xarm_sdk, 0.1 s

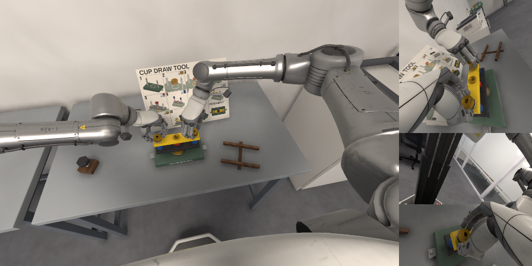R 552 -79 995, 1 0 -100, -68 74 0, 36, tips 14 25 134, 26 77 136, 7 77 136, -11 44 71. L 553 76 997, -2 1 -100, -46 89 2, 30, tips 15 -27 133, 26 -74 135, 7 -73 134, -11 -47 60. Base. Camera 130 -14 1556, 59 -12 -80, -20 -98 0
right.set_servo_cartesian([552.2, -79.1, 995.0, -179.9, 0.3, -137.3])
right.set_gripper_position(295)
right.move_thumb(14.3, 24.6, 134.4)
right.move_index(25.9, 76.8, 135.7)
right.move_middle(7.0, 76.7, 135.6)
right.move_ring(-10.7, 43.7, 71.3)
left.set_servo_cartesian([553.2, 75.9, 997.0, 178.9, -0.4, -152.3])
left.set_gripper_position(249)
left.move_thumb(14.8, -27.0, 133.3)
left.move_index(26.4, -74.2, 135.2)
left.move_middle(6.9, -72.8, 134.2)
left.move_ring(-10.9, -46.9, 60.3)
base.move(0.0, 0.0, 0.0)

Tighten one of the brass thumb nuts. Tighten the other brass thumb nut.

right.set_servo_cartesian([552.6, -77.6, 995.2, -179.7, -0.2, -110.8])
right.set_gripper_position(298)
right.move_thumb(13.8, 23.9, 134.3)
right.move_index(25.6, 77.4, 135.7)
right.move_middle(7.0, 76.6, 135.6)
right.move_ring(-10.7, 43.7, 70.8)
left.set_servo_cartesian([553.6, 76.5, 996.1, 179.6, 0.1, -125.3])
left.set_gripper_position(240)
left.move_thumb(14.5, -27.1, 133.3)
left.move_index(26.2, -74.2, 135.5)
left.move_middle(6.8, -72.0, 134.6)
base.move(-0.1, 0.1, 0.0)
